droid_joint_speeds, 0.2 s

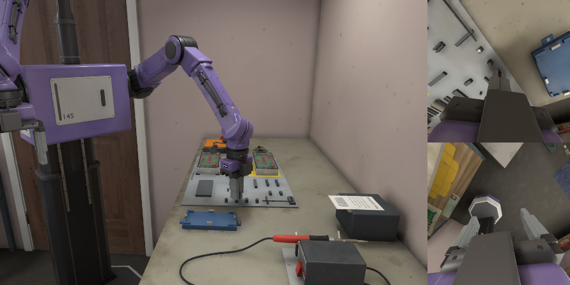R joints 169 -16 -13 122 40 -63 -8, 415 -280 229, 0 0 -100, 0 -100 0, 94. L joints 120 1 1 77 11 -50 11, 584 244 32, 0 1 -100, -7 -100 -1, 5. Torso joints 750. Base. Camera 1125 -410 439, -67 69 -27, 72 70 -1

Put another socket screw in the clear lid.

[0.01, 0.00, 0.00, 0.01, 0.00, 0.00, -0.01, 0.00, 0.21, 0.00, 0.00, 0.11, 0.04, -0.11, 0.07, 1.00, 0.000, 0.000, 0.000, 0.00]
